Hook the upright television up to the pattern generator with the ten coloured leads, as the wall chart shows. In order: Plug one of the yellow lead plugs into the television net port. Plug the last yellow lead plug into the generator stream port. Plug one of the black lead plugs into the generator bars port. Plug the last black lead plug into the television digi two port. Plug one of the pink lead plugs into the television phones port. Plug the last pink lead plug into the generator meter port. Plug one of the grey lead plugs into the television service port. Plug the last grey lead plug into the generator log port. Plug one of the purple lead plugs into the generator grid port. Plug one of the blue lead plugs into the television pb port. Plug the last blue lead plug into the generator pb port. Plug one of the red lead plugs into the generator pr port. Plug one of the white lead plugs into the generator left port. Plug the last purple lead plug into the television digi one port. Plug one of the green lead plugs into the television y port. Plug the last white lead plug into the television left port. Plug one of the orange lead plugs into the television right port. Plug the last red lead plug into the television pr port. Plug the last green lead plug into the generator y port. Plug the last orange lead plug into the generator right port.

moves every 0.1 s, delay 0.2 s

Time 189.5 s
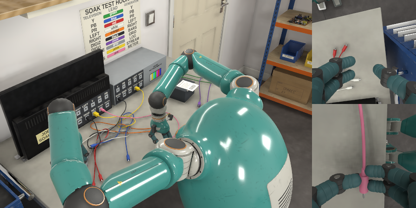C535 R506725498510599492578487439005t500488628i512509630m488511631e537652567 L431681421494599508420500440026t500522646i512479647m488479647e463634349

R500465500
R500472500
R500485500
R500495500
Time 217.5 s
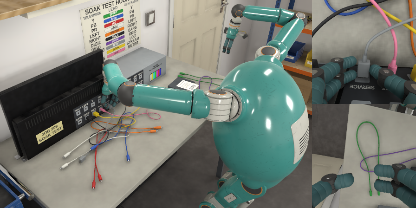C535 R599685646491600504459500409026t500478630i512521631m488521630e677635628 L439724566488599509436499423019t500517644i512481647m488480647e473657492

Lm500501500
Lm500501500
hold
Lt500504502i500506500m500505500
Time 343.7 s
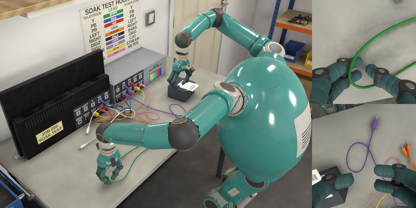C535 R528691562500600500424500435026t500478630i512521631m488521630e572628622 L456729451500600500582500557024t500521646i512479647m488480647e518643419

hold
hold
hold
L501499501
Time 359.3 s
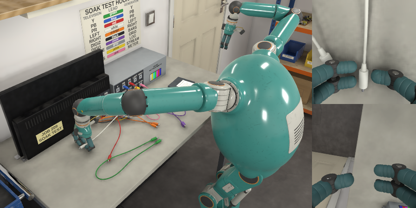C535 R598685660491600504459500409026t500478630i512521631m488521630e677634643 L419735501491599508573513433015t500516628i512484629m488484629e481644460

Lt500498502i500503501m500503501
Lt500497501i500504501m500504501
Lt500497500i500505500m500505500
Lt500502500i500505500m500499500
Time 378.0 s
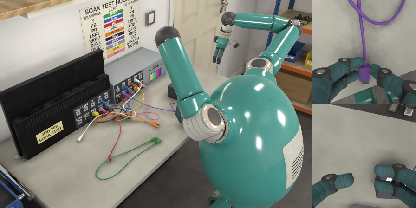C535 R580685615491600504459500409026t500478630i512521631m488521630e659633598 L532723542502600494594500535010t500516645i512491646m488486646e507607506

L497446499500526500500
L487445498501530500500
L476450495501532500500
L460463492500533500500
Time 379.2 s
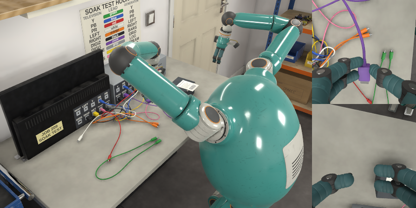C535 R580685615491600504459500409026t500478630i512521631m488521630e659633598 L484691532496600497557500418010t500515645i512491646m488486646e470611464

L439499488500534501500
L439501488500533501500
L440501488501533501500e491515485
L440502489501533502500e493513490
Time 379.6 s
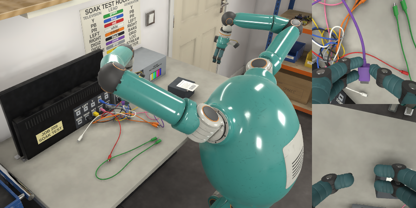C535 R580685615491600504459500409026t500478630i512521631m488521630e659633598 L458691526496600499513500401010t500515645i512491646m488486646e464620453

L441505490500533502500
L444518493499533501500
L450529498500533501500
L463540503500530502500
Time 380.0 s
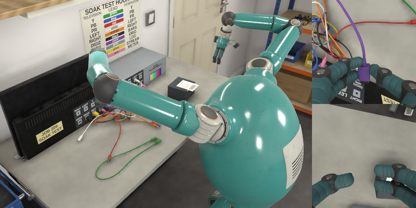C535 R581685615491600504459500409026t500478630i512521631m488521630e659633598 L433694521497600501465500406010t500515645i512491646m488486646e460628452

L476544507500525502500e494524515
L485543508500517501500e496522516
L490538508500508501500e497521514
L493531507501503501500e498516511
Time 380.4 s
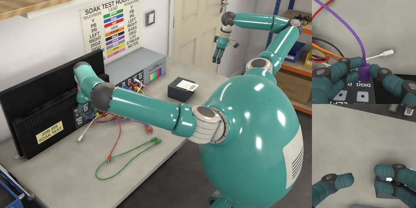C535 R580685615491600504459500409026t500478630i512521631m488521630e659633598 L421712523498600502434500425010t500515645i512491646m488486646e457639458

L495527505
L496514503
hold
L500500500
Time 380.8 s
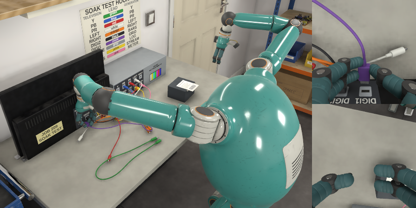C535 R580685615491600504459500409026t500478630i512521631m488521630e659633598 L418723525497600502432500427010t500515645i512491646m488486646e456645462

hold
hold
L496501502502500499500
L492502505504500498500
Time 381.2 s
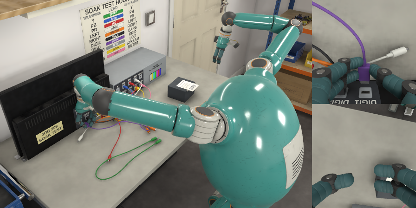C535 R580685615491600504459500409026t500478630i512521631m488521630e659633598 L418723525497600503432500427010t500515645i512491646m488486646e456645462

L490503506506501497500
L490503506506501497500
L492502504
L495501504
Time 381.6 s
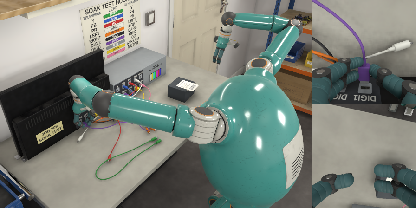C535 R580685615491600504459500409026t500478630i512521631m488521630e659633598 L414724528501600510432508427010t500515645i512491646m488486646e456649463

L497500504
L497500503
L497500502
L497500502
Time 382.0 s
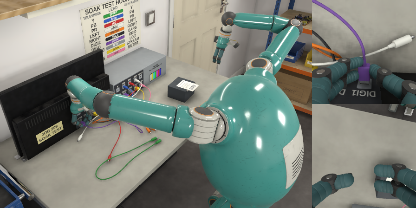C535 R580685615491600504459500409026t500478630i512521631m488521630e659633598 L413724529501599510432508428010t500515645i512491646m488486646e456650465

L497500502
hold
hold
L497500503t500482492i500514494m500513495
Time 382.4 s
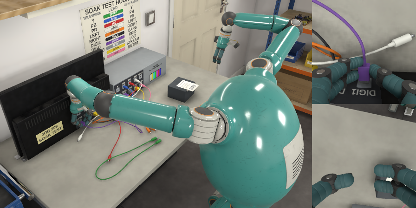C535 R581685615491600504459500409026t500478630i512521631m488521630e659633598 L413724529501599510431508428010t500515645i512491646m488486646e456651466

L495500504t500474486i500520490m500519491
L494500505501500501500t500473485i500521489m500520491
L493499506
L492499507502500502500
L491499508503499503500
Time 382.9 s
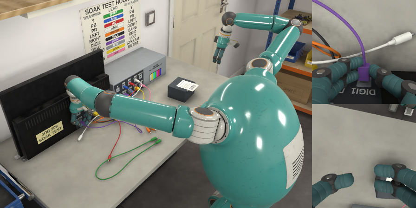C535 R581685615491600504459500409026t500478630i512521631m488521630e659633598 L412724530501599510431508428009t500514644i512491646m488486646e457652468

L490499508
L489499508
L492500507
hold
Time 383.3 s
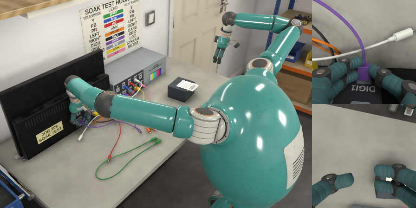C535 R581685615491600504459500409026t500478630i512521631m488521630e659633598 L411724531500599511432509428009t500514644i512491646m488486646e457652468

hold
L496500503
L499500500i500521490
L500500500t500481491i500514494m500514494
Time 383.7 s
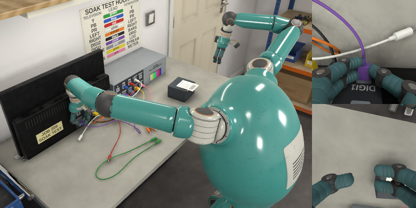C535 R581685615491599504459500409026t500478630i512521631m488521630e659633598 L411724531500599511432509428009t500514644i512491646m488486646e457652468

Lt500496498i500500499m500502499
Lt500507501i500490501m500494501
Lt500508501i500488501m500493501
Lt500508501i500487501m500493500
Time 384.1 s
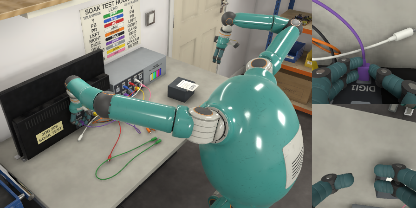C535 R580685615491600504459500409026t500478630i512521631m488521630e659633598 L411724530499599512432508428011t500515644i512490646m488485646e456651466

Lt500504500i500492500m500497500
Lt500501500i500498500
L501498499i500501500
L505489496i500502500
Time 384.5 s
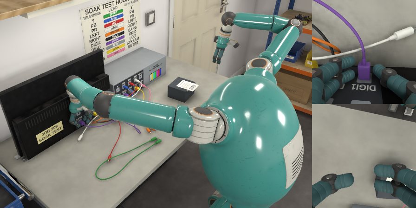C535 R580685615491600504459500409026t500478630i512521631m488521630e659633598 L411724531499599513432509428028t500523645i512477646m488478646e456651466

L510479492e500479484
L515470488e500474478
L517466486
L516466486
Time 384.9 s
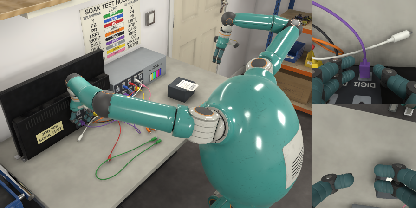C535 R580685615491600504459500409026t500478630i512521631m488521630e659633598 L414718528499599513432508427027t500522645i512479646m488479646e456644459

L515468488
L513474489
L511480492
L506488495
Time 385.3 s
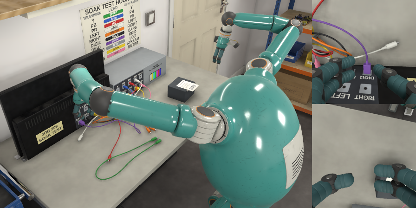C535 R580685615491600504459500409026t500478630i512521631m488521630e659633598 L421704523498599513432508427027t500522645i512479646m488479646e457636450

hold
hold
hold
Lt500502501i500498501m500498501
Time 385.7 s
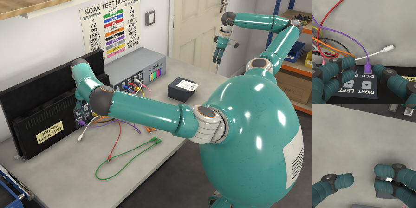C535 R580685615491600504459500409026t500478630i512521631m488521630e659633598 L423700521499599513432508427027t500522645i512479646m488479646e458635448

Lt500515505i500485504m500485504
L500500500t500532505i500469504m500470504
Lt500546500i500456500m500456500
Li500461496m500461496
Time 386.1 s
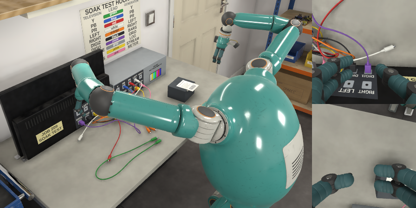C535 R580685615491600504459500409026t500478630i512521631m488521630e659633598 L423700521499599513432509427054t500536650i512465650m488465650e458635448

Lt500523495
Lt500511496
hold
Lt500502499
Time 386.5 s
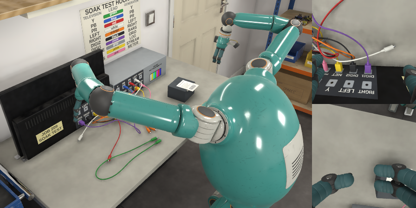C535 R580685615491600504459500409026t500478630i512521631m488521630e659633598 L423700521499599513432509427126t500573646i512428647m488428647e458635448

L507500499500504500500t500492500i500508500m500508500
L519502497499511500500t500487500i500512500m500512500e502494493
L531503496498520500500t500488500i500512500m500512500
L542503495498527501500t500491500i500511500m500511500
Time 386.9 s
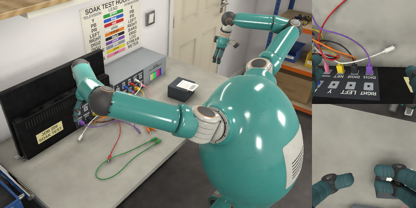C535 R580685615491600504459500409026t500478630i512521631m488521630e659633598 L427700520500599512427508433116t500568646i512434647m488434647e458634447

L549505493498533501500t500494500i500511500m500511500
L554505492498537501500t500495500i500511500m500511500
L557506492497540501500t500494500i500511500m500511500e502495494
L558505492497540502500t500493500i500511496m500511496
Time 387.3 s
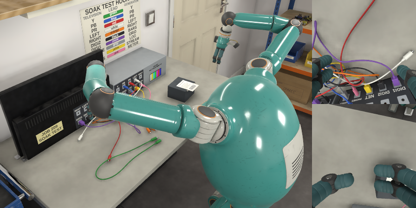C535 R580685615491600504459500409026t500478630i512521631m488521630e659633598 L447702518503600508404506473093t500558646i512448647m488448647e459633441

L559505492498540502500t500492499i500512491m500512491
L558506492498540502500t500491500i500513486m500513486
L557508492498539502500t500491497i500512488m500512488e500496510
L554511492499538503500t500491493i500510492m500511492
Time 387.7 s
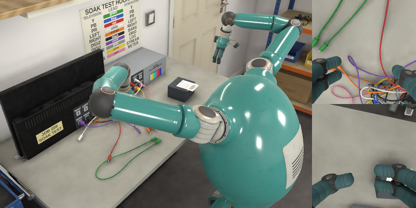C535 R580685615491600504459500409026t500478630i512521631m488521630e659633598 L472704515504600503406503533068t500549646i512464639m488464639e459631441

L547516493499535502500t500491490i500510496m500510496
L536523495500530502500t500488487i500506499m500506499
L523528497500523501500t500489490i500505500m500505500
L510529499500514500500t500491494i500504500m500503500
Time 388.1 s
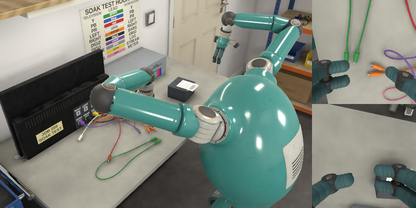C535 R581685615491600504459500409026t500478630i512521631m488521630e659633598 L491711512500600500434500575044t500536636i512475631m488476631e458632448

L502521500500506500500t500494498e498509508
L500510500t500495500e500502504
Lt500494500m500501500
Lt500494499i500502499m500502499
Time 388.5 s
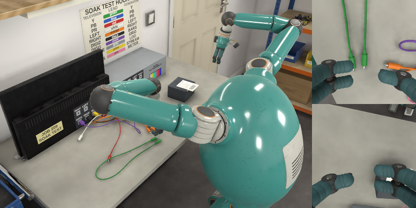C535 R580685615491600504459500409026t500478630i512521631m488521630e659633598 L494720512500600500445500583031t500526630i512479631m488478631e457636452

Lt500497500i500499500m500501500
Lt500497498i500503499m500504499
L500501500499500499500t500498500i500503500m500504500
L499510500495499495500t500501500i500501500m500501500
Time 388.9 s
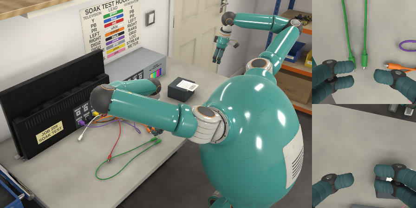C535 R580685615491600504459500409026t500478630i512521631m488521630e659633598 L494720512500600500445500583025t500521629i512480630m488480630e457636452

L498519501491499491500t500498499i500502499m500502499
L497524501489498489500t500501500i500500501m500500501
L497523500490498489500t500497499i500502499m500503499
L498520500494499493500t500498501i500501501m500501501
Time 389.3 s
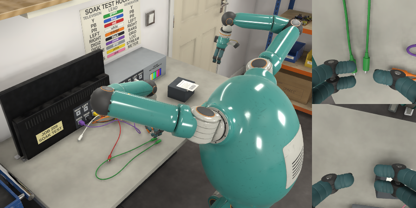C535 R580685615491600504459500409026t500478630i512521631m488521630e659633598 L494726511511599489444516581021t500520628i512482630m488482630e456641456

L499516500498500498500t500498500i500502500m500501500
L500512500t500499501i500500501m500499501
L500509500
L500505500
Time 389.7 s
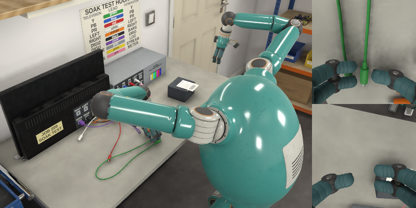C535 R580685615491600504459500409026t500478630i512521631m488521630e659633598 L493734511518597483445524580018t500518629i512483630m488483630e456647459

hold
Lt500501501
Lt500497501i500504500m500504500
Lt500496501i500505500m500505500
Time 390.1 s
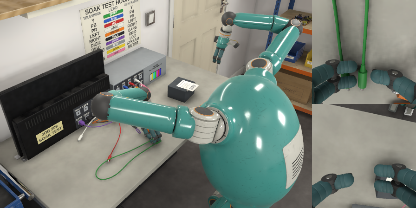C535 R580685615491600504459500409026t500478630i512521631m488521630e659633598 L493735511517597484444523580017t500517629i512483631m488483631e455647459

Lt500496501i500505500m500505500
Lt500496500i500505500m500505500
Lt500496500i500505500m500505500
L501502499t500501500i500505500m500500499
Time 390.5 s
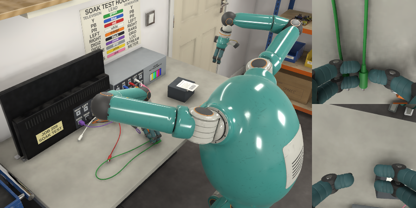C535 R580685615491600504459500409026t500478630i512521631m488521630e659633598 L493735511517597484444523580008t500514630i512488631m488488631e455647459

Lt500501500i500501500m500501500
Lt500498498i500503498m500503498
Lt500497499m500504499
hold
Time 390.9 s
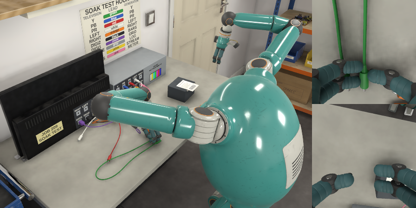C535 R580685615491600504459500409026t500478630i512521631m488521630e659633598 L493735511517597484445523580006t500513629i512491631m488489631e455648459

Lt500497499
hold
hold
L500492499t500496499m500504499e502492501
L500482499500499500500t500496498i500503498m500504498
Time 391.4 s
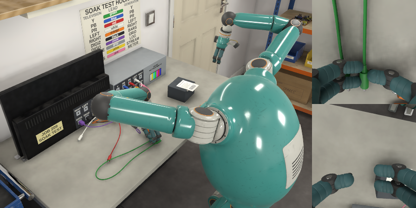C535 R580685615491600504459500409026t500478630i512521631m488521630e659633598 L493735511517597484445523580006t500513629i512491630m488489630e455648459

L500470500500494500500t500495497i500504498
L499464500500486499500t500494497m500505497
L495457503502476499500i500504498m500506497
L489454505502467499500t500493496i500505498e505476472
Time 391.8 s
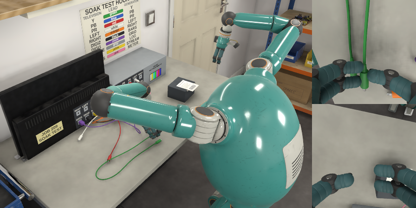C535 R581685615491600504459500409026t500478630i512521631m488521630e659633598 L493724511519597486437523574005t500513629i512491630m488489631e456641455

L477460511502463499500e506478475
L465470517502462500500t500492495i500506497m500507496
L458483521502462500500
L453493523503462500500
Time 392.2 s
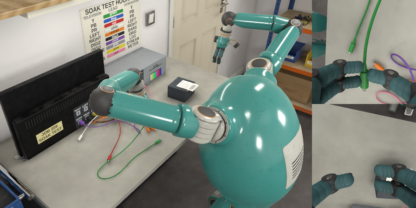C535 R581685615491600504459500409026t500478630i512521631m488521630e659632598 L484707516522597501408521533005t500513629i512492630m488489631e458632445

L452498523503462501500t500491495i500507497m500509496
L452499522502462502500e500499505
L452500523502462502500t500490494i500508496m500509495e501495512
L453501524502462502500t500489493i500508495m500510494e500499514
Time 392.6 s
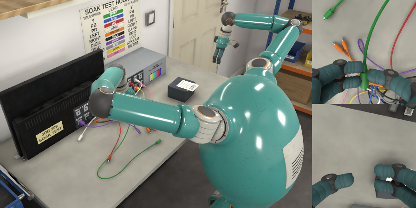C535 R580685615491600504459500409026t500478630i512521631m488521630e659633598 L464705526516597516404519479005t500513630i512492631m488490631e458633444

L455504523501463503500e500500519
L457509522500466502500t500488492i500509494m500511494
L464513521501478502500
L470518518500490501500t500487491i500510494m500512493
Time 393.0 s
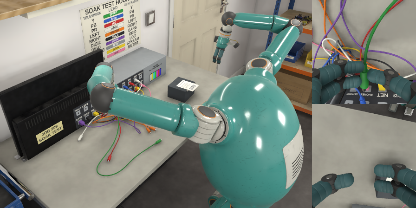C535 R580685615491600504459500409026t500478630i512521631m488521630e659633598 L444707536502598522428517433005t500513630i512492631m488490631e458633452

L478518515500497501500
L485517511
L493511506
hold
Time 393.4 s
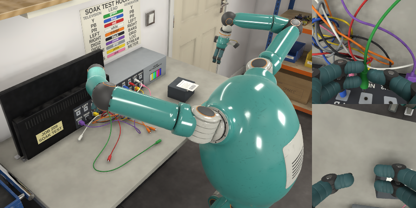C535 R580685615491600504459500409026t500478630i512521631m488521630e659633598 L434714542499598522434516426005t500513630i512492631m488490631e457639461

L500500500
hold
L499500501
L495500504499500498500
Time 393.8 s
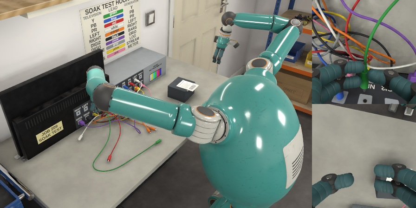C535 R580685615491600504459500409026t500478630i512521631m488521630e659633598 L433715543498598522434516426005t500513630i512492631m488490631e457640462

L491500507497501496500
L488501509496501496500
L489501509496501496500
L492501507
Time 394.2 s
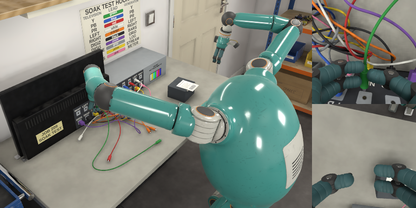C535 R580685615491600504459500409026t500478630i512521631m488521630e659633598 L430715545503598519434516426005t500513630i512492631m488490631e458643468

L495500504
L496500502
L496501502
L496501503e502498506
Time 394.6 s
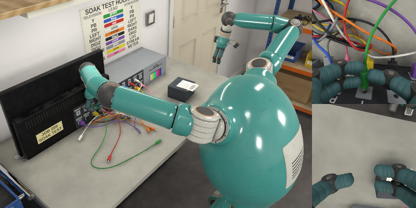C535 R580685615491600504459500409026t500478630i512521631m488521630e659633598 L427715547505598517434516426005t500513630i512492631m488490631e459646473

L496500504e502499507
hold
L496500503
hold
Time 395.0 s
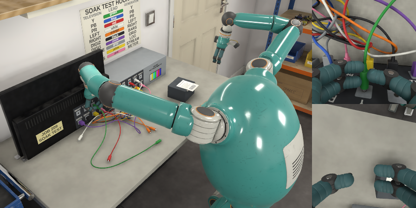C535 R581685615491600504459500409026t500478630i512521631m488521630e659633598 L427715547505599516434516426004t500513629i512492631m488490631e460646474

hold
L495499503
L494499504t500486491i500511493m500513493
L493499505
